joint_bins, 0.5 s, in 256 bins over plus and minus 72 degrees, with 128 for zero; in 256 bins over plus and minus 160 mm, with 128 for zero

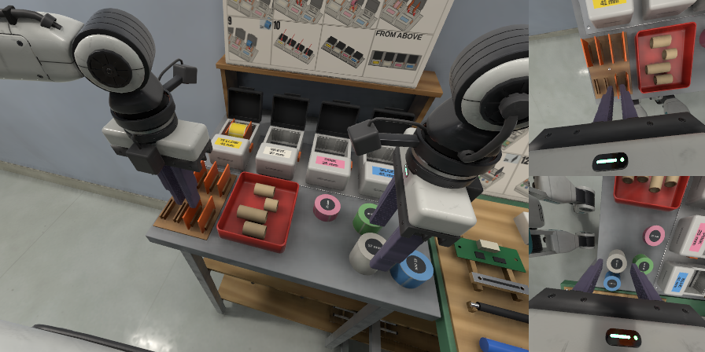R joints 118 36 -109 122 -72 77 -7, 356 -121 79, 0 0 -100, 100 -6 0, 66. L joints 114 54 -109 126 99 -82 66, 374 209 69, 5 0 -100, -6 -100 0, 16. Torso joints 283. Base. Head 12 49. Camera 146 17 426, 65 14 -75, 21 -98 0

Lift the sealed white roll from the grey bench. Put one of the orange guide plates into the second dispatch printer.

121 127 123 130 118 122 131 131 124 128 126 129 122 131 129 32 128 128 128 128 128 128
